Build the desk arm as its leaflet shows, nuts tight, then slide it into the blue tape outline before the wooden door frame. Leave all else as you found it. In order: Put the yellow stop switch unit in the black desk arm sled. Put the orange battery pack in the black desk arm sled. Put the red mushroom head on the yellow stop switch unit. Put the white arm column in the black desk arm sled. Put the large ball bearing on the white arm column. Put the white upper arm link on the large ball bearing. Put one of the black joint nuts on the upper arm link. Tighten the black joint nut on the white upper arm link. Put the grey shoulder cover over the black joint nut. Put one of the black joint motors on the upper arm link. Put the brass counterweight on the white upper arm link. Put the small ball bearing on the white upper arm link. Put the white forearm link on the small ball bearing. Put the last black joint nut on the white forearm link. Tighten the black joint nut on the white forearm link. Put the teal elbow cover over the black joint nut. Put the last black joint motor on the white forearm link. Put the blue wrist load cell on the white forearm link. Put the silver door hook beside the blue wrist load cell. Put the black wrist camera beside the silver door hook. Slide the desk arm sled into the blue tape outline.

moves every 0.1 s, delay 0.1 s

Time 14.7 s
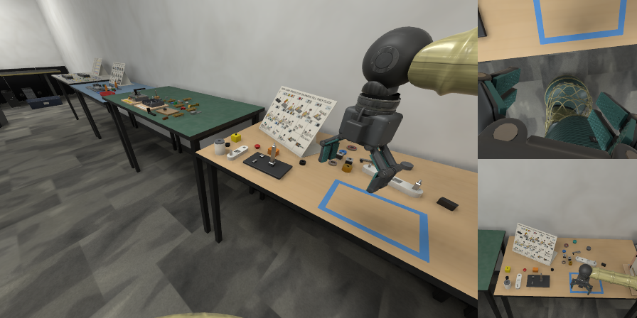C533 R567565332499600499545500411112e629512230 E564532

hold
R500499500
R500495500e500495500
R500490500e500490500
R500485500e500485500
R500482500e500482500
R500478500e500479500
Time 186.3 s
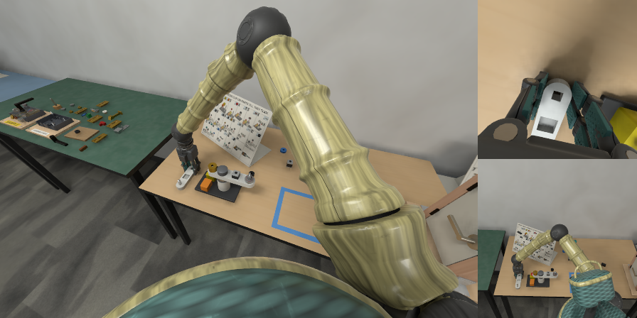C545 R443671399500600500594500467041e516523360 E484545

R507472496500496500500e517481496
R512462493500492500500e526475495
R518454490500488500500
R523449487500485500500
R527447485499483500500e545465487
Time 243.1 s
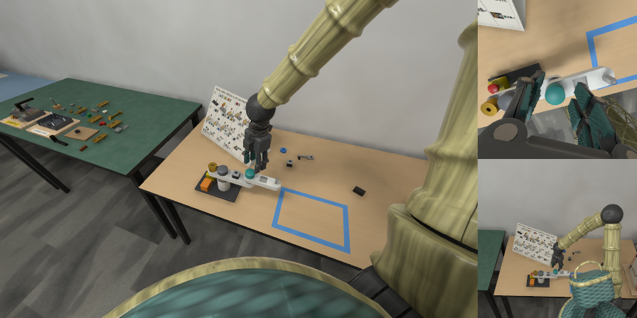C545 R521625368500600500554500416051e575471321 E484545

R536520532500518500500e509514517
R538522533501519500500e509516519
R540524533501519500500e507517520
R540524534500519499500e507519520
R540524534500519499500e508520520
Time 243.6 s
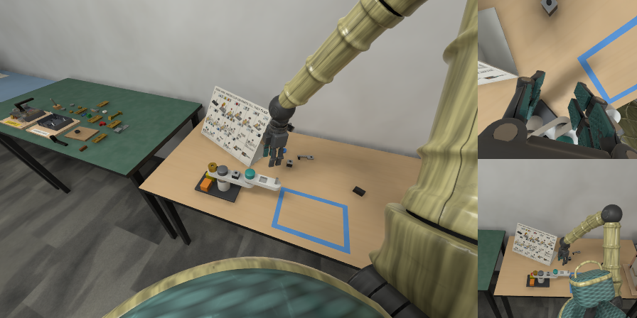C545 R542637386499600499521499402051e582481331 E484545

R540524533501519500500e509521520
R538523532501519500500e509521519
R534523529501517499500e507522518
R530523526501515499500
R522523520501511499500
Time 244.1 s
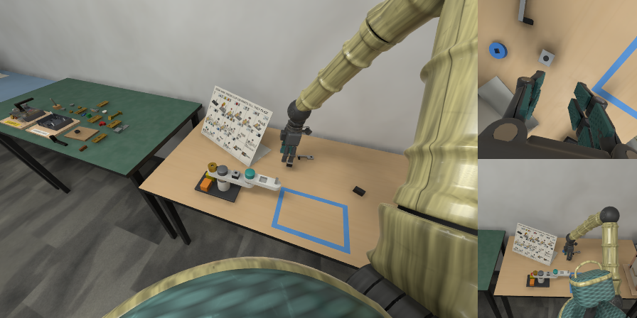C545 R563650403499600499487499401051e588493341 E484545

R515521513501507500500
R508518507501504500500
R503513502
R500506500
hold
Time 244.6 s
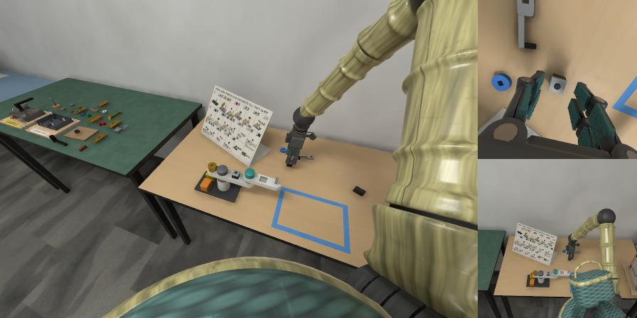C545 R569660408499600500477500403051e588499347 E484545

hold
hold
R500508500500503500500
R500515500500504500500
R500517501500503500500e497511510
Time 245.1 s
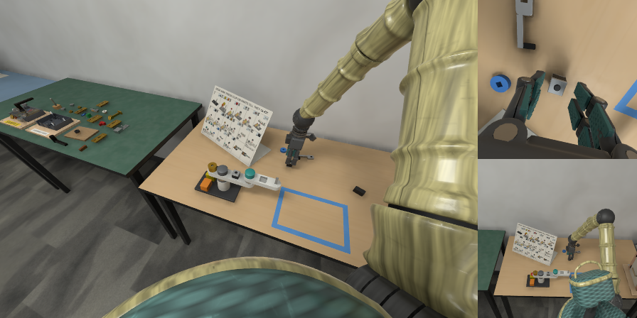C545 R569662408500600500475500403051e586501349 E484545

R500514500500502500486e498510509
R500508499e498506505
R500502499500501499468e499502501
hold
R499499500500500500500
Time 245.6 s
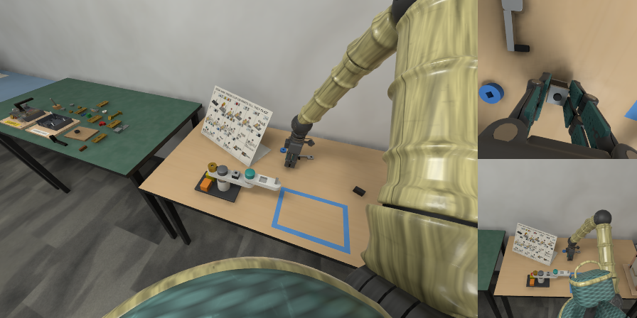C545 R569667408500600500472500404027e586504351 E484545

hold
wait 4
R500499499
hold
hold
R499491499
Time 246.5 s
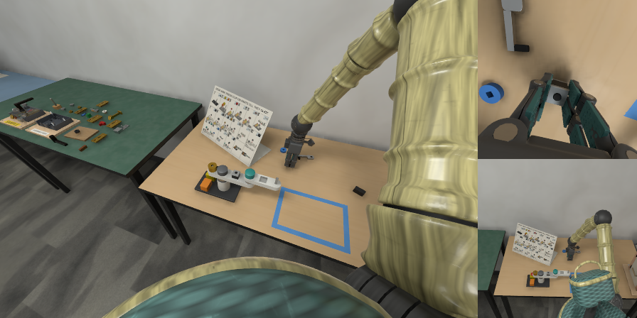C545 R569667408500600500472500404027e586504351 E484545

R497482497
R491472489
R485466481500501500500
R476463471
R468463463499502500500e478462472
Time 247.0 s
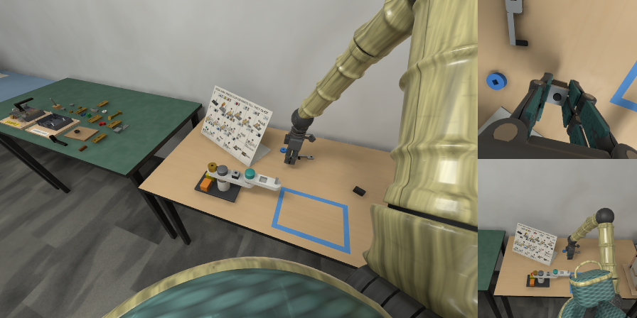C545 R564655402500600500471500404027e582490341 E484545

R465465459e476463469
R465466458499502500500e477466467
R465466457e478467465
R465466458499502500500e480468463
R466468459e482471462
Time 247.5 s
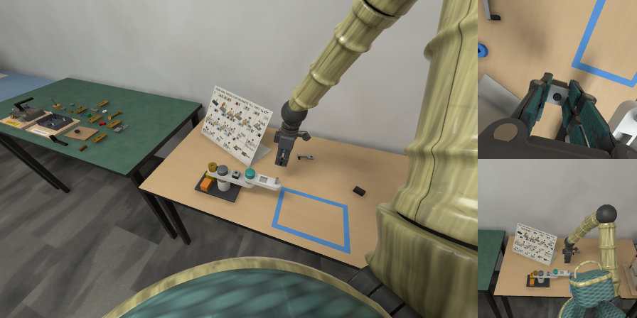C545 R546635380500600500468500405027e568471322 E484545

R467470461499502500500e484475462
R470474464e487479466
R474482468499501501500
R479498475499501501500
R484513483
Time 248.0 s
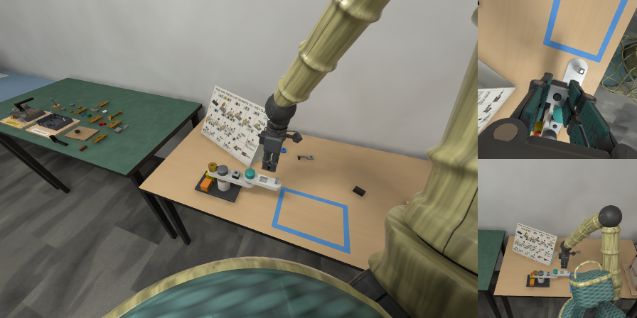C545 R530622361500600500465501406027e558461307 E484545

R490519491
R496516497
R500508499
hold
hold
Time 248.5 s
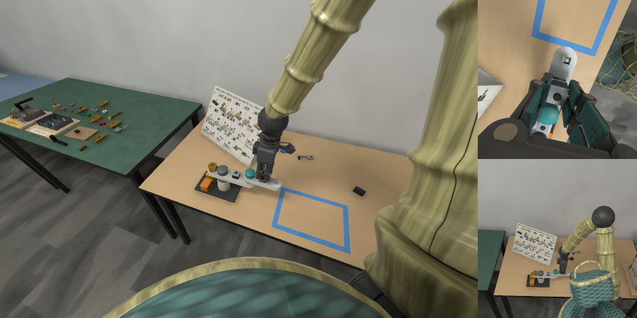C545 R527630357500600499465499406027e554463311 E484545

hold
hold
hold
R499501500
R499502500
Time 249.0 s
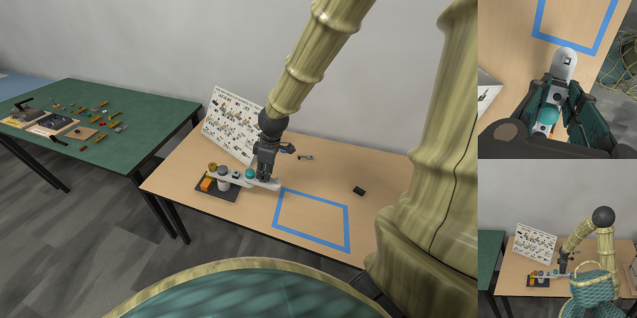C545 R527630357500600499465499406027e553463311 E484545

R500504500
R500505500
R500505500
R500505499
R500505499501500500500
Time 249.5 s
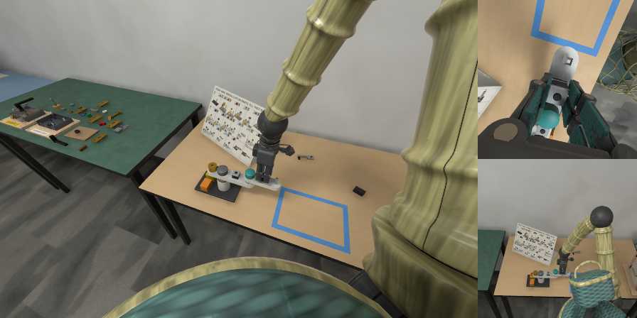C545 R527632357500600499465499406027e552464313 E484545

R499506500
R499505500
R500503500
hold
hold
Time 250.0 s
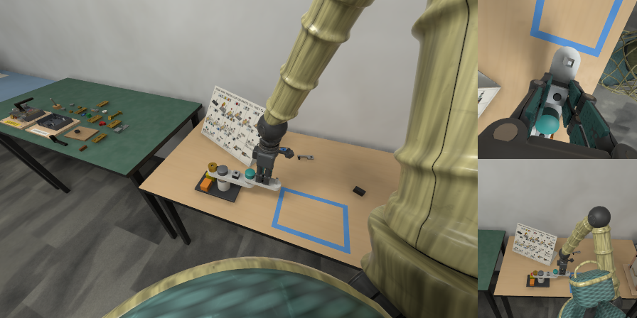C545 R527635357500600500465500406027e550466315 E484545

R499500500500500500515
R499500500500500500511
hold
hold
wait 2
R500493500e506496494
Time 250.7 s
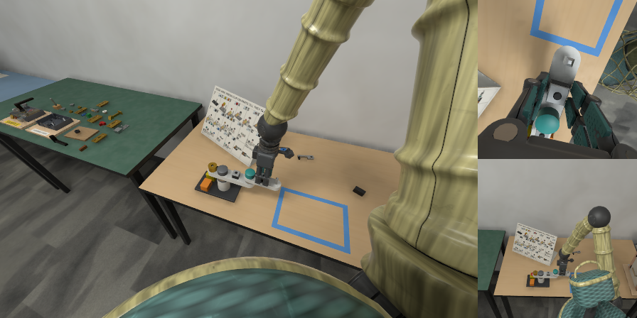C545 R527635357500600500465500406038e550466315 E484545

R501484501500501500505e511492487
R505474508500502500500e518489482
R510469519500502499504e523491483
R516478533500504500500
R521490544500506500503
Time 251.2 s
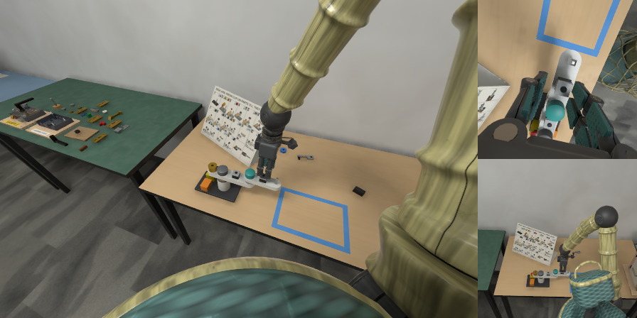C545 R530623363500600500462501407042e561462309 E484545

R524499552500507500500
R526502555500508500505e516517527
R527503556500508499500e516520529
R528503557500508499500
R528504557501508500503
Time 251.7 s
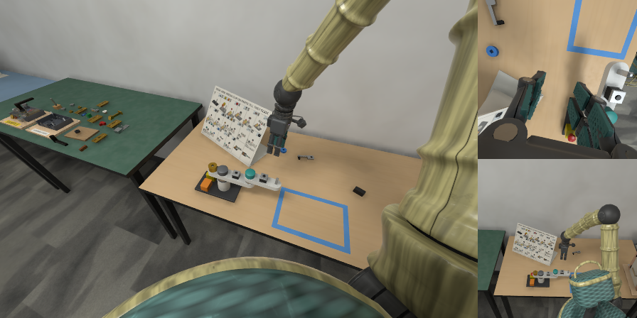C545 R544623392500600499449499414049e569472323 E484545

R527503556501508500506e511522527
R527503556501508499500e510524528
R527504556501508499500
R527509556501508500500
R525516552501507500503
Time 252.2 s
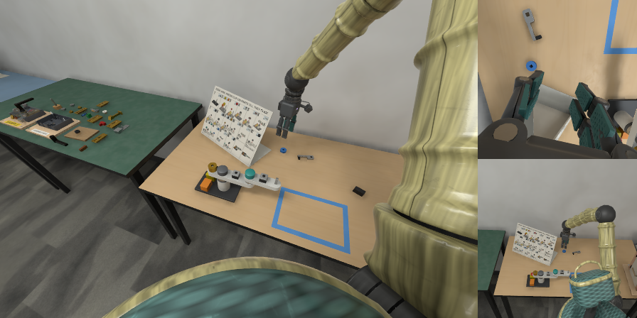C545 R559625423500600499437499423055e575486339 E484545

R518533539501505500500e504537532
R511549525501503500500e502539531
R505556512e498536528
R500554503502501499500e497531523
R498546499
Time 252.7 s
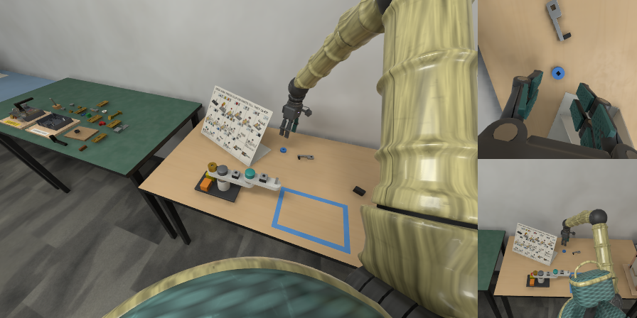C545 R567647438500600499431499427058e576506354 E484545

R498537498501500500500
R498526499
R499517499
R499507499
R499502499
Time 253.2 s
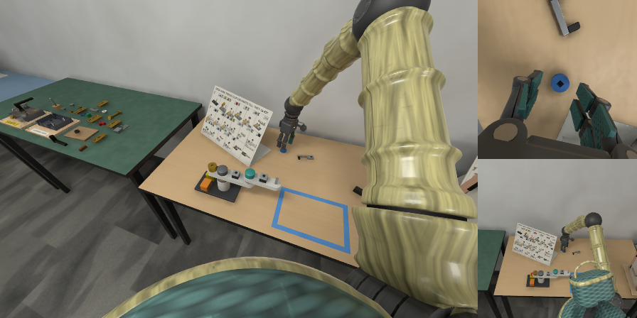C545 R566663438500600500431500427058e574514360 E484545

hold
hold
R500492500
R500482499
R499468499e504480488
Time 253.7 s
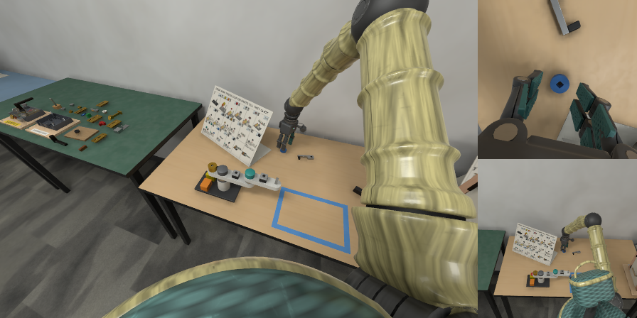C545 R566661438500600500431500427058e574511358 E484545

R499456499500499500500e506474483
R500446499500497500500e507470478
R500443498500492500500e509470476
R500452499500481500500e515478479
R499467499499471500500e521489486
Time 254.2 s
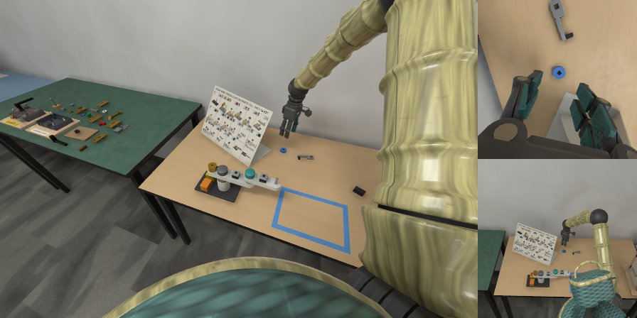C545 R566635438500600501439501421058e580496347 E484545

R500485499499467499500e524499493
R500497499500466499500e524505497
R500501499500467500500
R500502499500469500500
R499511498500473500500
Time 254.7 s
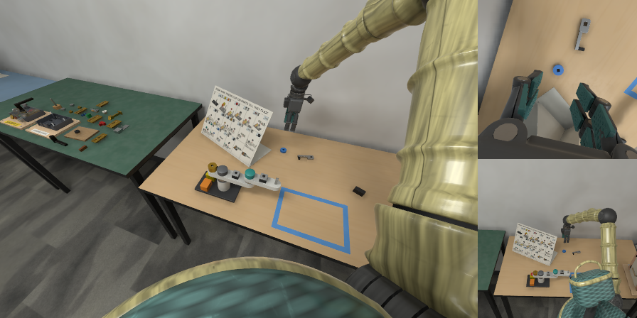C545 R566630438500600500496500400058e592499345 E484545

R499520499500479500500e514516507
R499526500500485500500e510518509
R500529499500491500500e503517510
R500529499500496500500e500516511
R499528500e499515511
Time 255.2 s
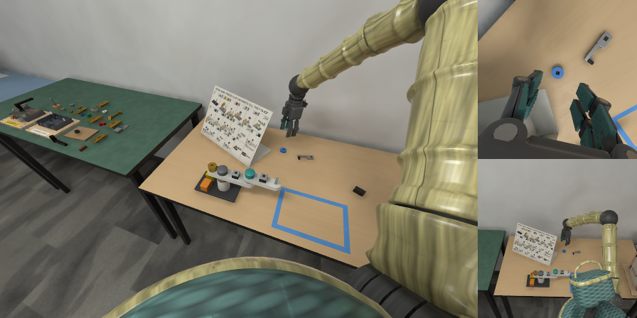C545 R566643437500600500527500404058e596507350 E484545

R499528500e497515511
R499529500e497516511
R500529500
R500528500501499500500
R499528499
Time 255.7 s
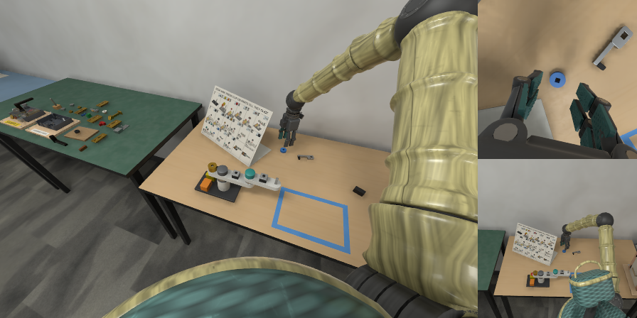C545 R566659437500600500528500404058e594517356 E484545

R499527499
R499522500
R499516500500500500487e500511505
R500508499
hold
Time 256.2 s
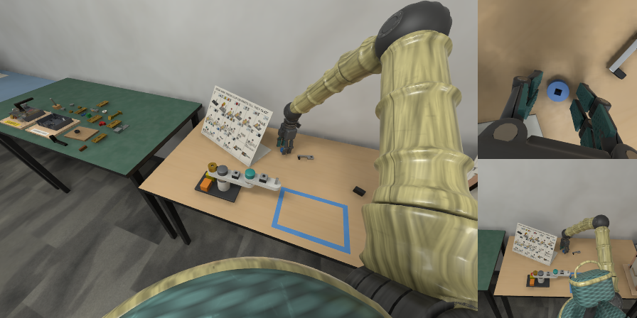C545 R566671437500600500529500404053e592523360 E484545

hold
R499499500500500500481
hold
hold
hold
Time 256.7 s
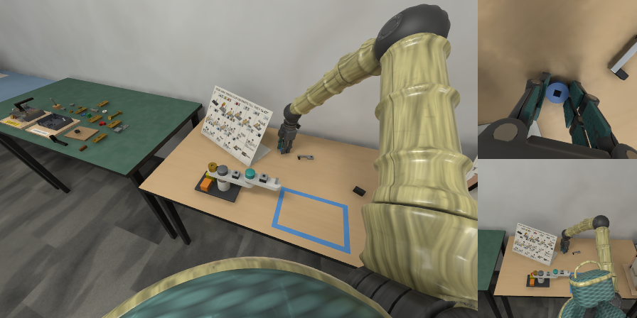C545 R566671437500600500529500404033e592523360 E484545

hold
R500499499500500500490
hold
hold
hold
R499492499
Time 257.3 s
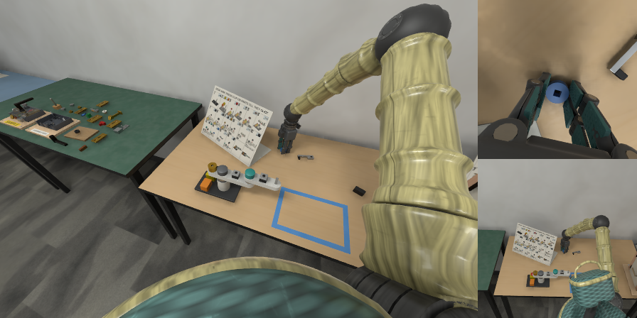C545 R566671437500600500528500404033e592523360 E484545

R498484496501501500500
R495476486500503500500
R491471474500506500500
R487470464500508500500e494461479
R485471456499509500500e491460477
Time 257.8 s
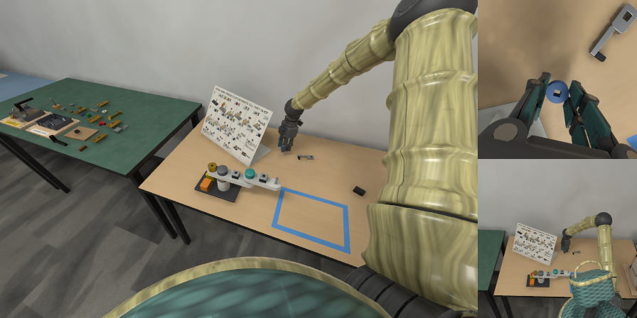C545 R563659427499600501521501402033e591509353 E484545

R483472452499510500500e487458474
R483471449499511500500e484458472
R482471447498511499500e482458470
R482471447498511500500
R482472447499511500500
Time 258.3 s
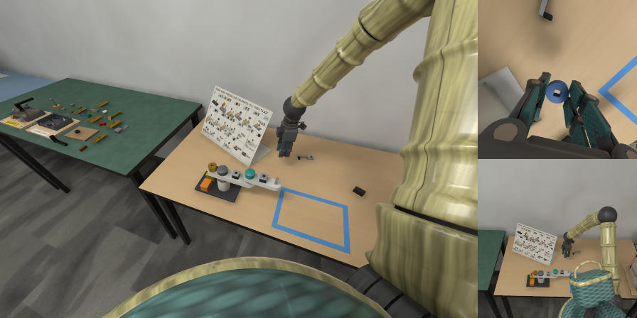C545 R554643400500600501500501400033e582485336 E484545

R482471447499511500500
R483471448499511500500e482465461
R482471448499511500500e485468459
R484474452499511500500
R486477457498509500500
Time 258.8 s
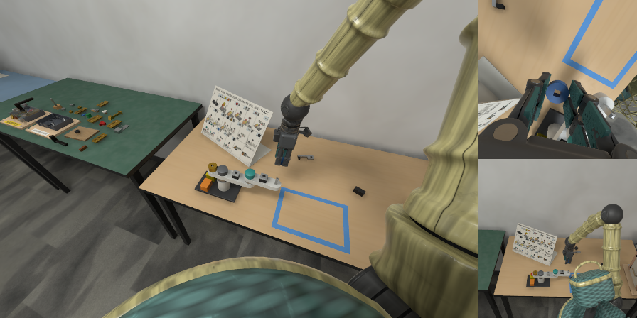C545 R545627372500600502479502402033e570466314 E484545

R487481463498508500500
R488486468499507500500
R489494471499506500500e492490481
R491502474499506501500
R495508484
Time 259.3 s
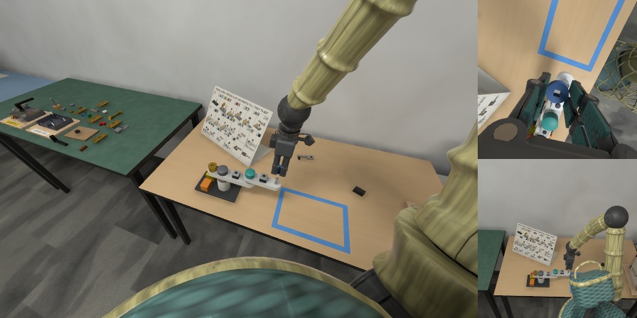C545 R539622354500600500467500406033e564458301 E484545

R498511494500501500500
R499508499
hold
hold
hold
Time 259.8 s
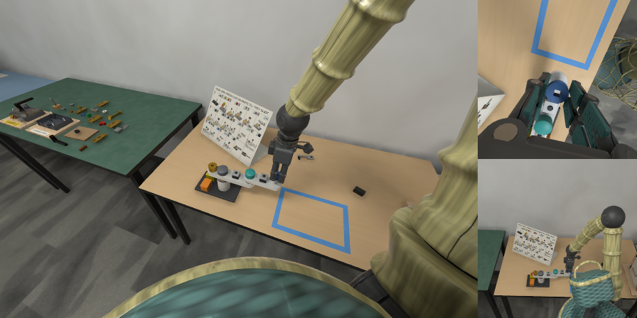C545 R539625353500600500466500406033e562459303 E484545

hold
hold
R499500500
hold
R500500501
hold
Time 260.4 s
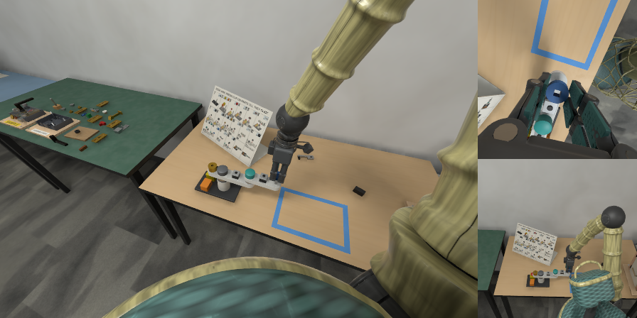C545 R539625353500600500466500406033e562459303 E484545

hold
hold
R499501499
R499503499500501500500
R499504499
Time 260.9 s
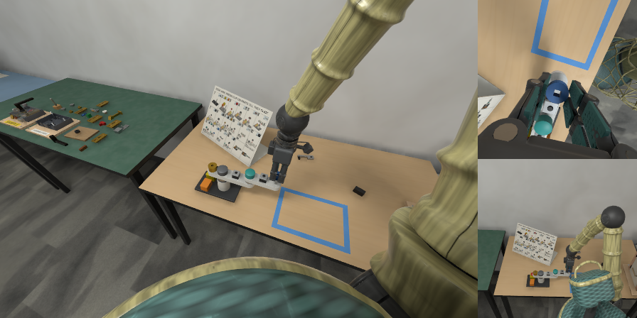C545 R539626353500600500465500406033e561459304 E484545

R499505499
R500505500
R500505500
R500505500
R499506500
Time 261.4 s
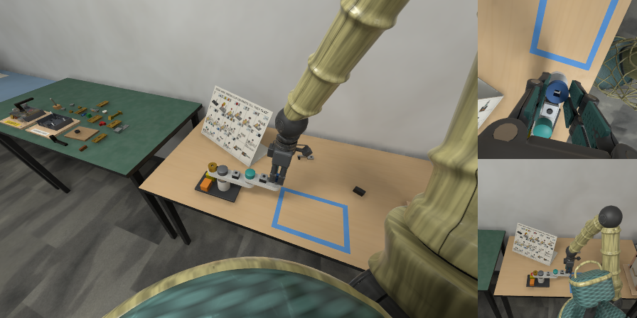C545 R539628353500600500465500406033e559461306 E484545

R499507500
R499499500
hold
hold
hold
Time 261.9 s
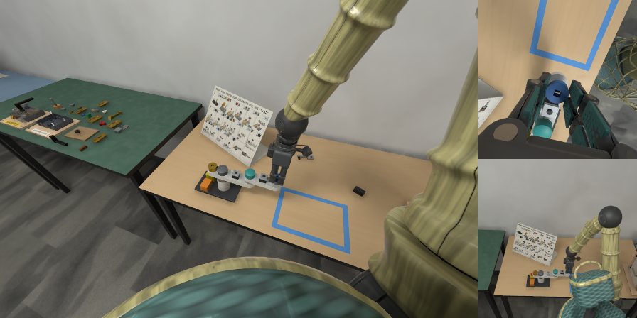C545 R539628353500600500465500406033e559460306 E484545

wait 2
R499502500
R499503500
R498505500
R498507500
R498508501
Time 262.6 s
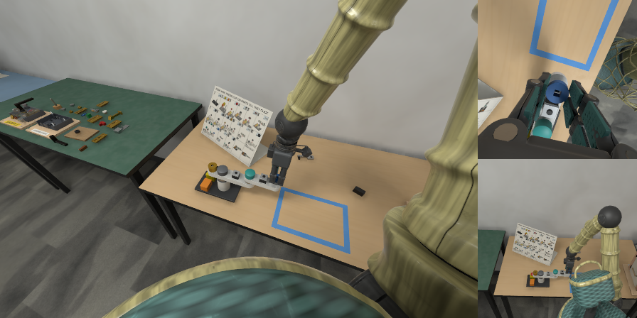C545 R539629353501600500465501406033e558461307 E484545

R499500501500500500500
R500496500
hold
hold
hold
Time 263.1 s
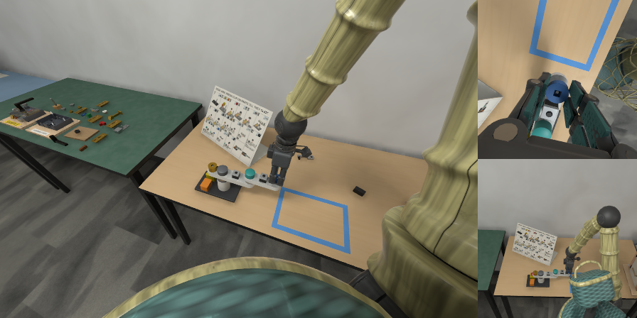C545 R539629353501600500465501406033e558461307 E484545

hold
R499500500500500501500
hold
R499502500
R499504500
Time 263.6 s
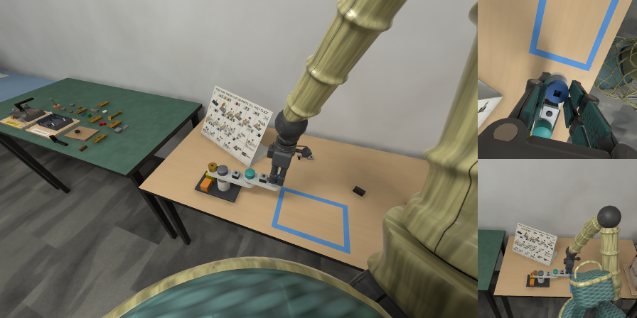C545 R538629353500600500465500406033e558461307 E484545

R499504500
R499505500
R498506501
R498507501
R498507501
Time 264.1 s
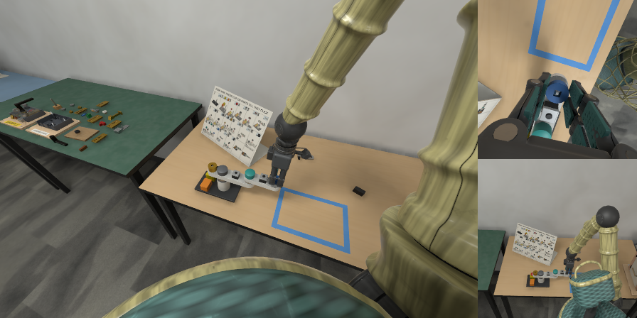C545 R538631353500600500465500406033e557462310 E484545

R498507500
R499506500
R499506500
R498506500
hold
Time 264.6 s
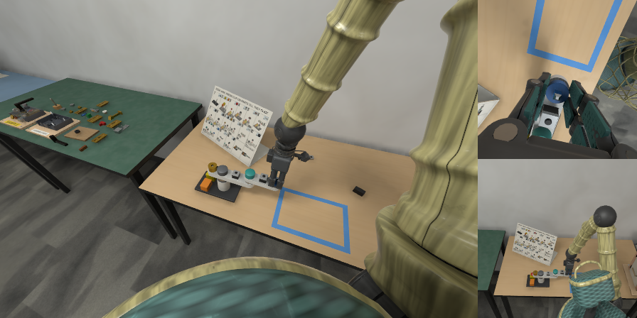C545 R539635353500600500465500406033e555464313 E484545

hold
hold
R499500500
hold
hold
hold
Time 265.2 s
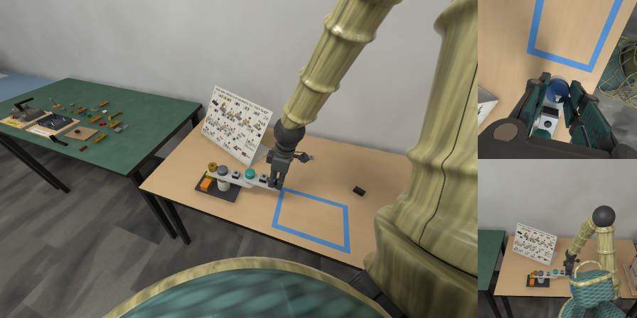C545 R538635352500600500465500406033e555464313 E484545

R499500500500500500514
hold
hold
hold
hold
hold
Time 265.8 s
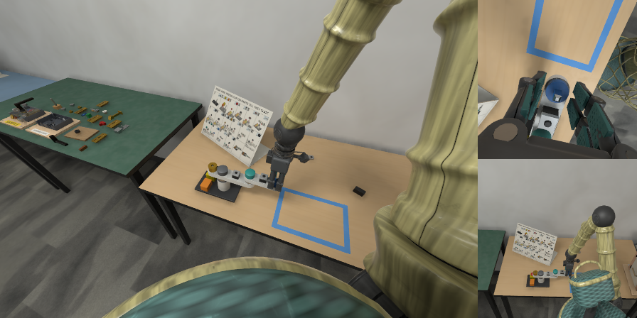C545 R538635352500600500465500406047e555464313 E484545

hold
hold
R501499499
hold
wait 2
R499493500
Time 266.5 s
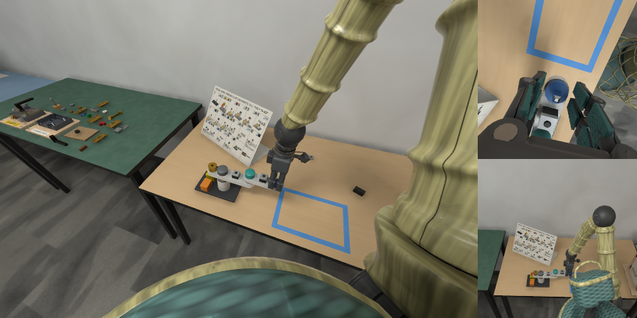C545 R539635352500600500465500406047e555464313 E484545

R500484501
R504472504
R509466509500499500500
R518478521499497500500e532497489
R528496533499495500500e534509512
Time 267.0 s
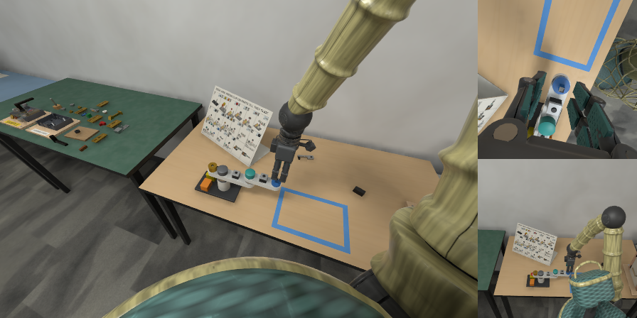C545 R543622358500600500467500406047e566459303 E484545

R534513541500495500500e530517527
R536521543500494500500
R538524543500494499500
R539524544501494499500e528528534
R539525544501494500500
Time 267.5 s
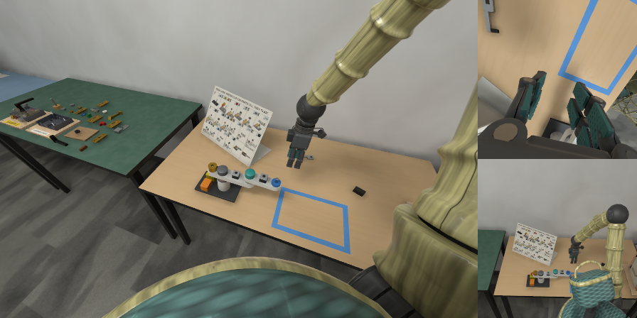C545 R563632380500600499478499403047e584472320 E484545

R540525544501494500500
R539525544501494499500e528533527
R538525545501494499500
R538525545501494500500
R538524543501494499500e526537522
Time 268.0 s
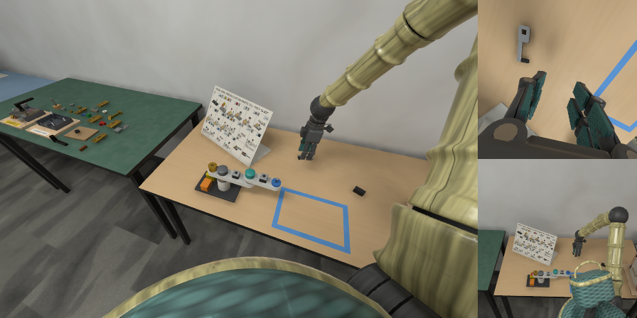C545 R584646405499600499489499401047e601491334 E484545

R535523539501495499500
R530523535501495500500
R523523528502496500500
R517524520502498499500
R509520512501499499500
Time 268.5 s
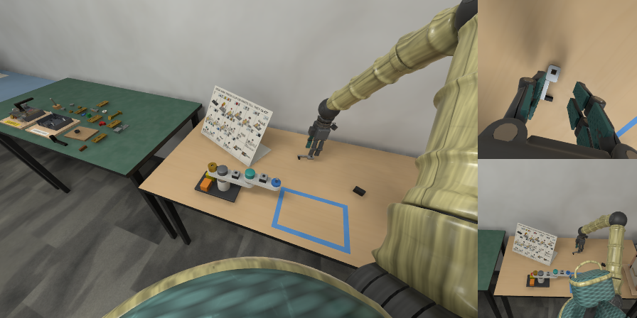C545 R600659422499600499497499400047e610509344 E484545

R503515505
R500507501e503506503
Re503502500
hold
hold
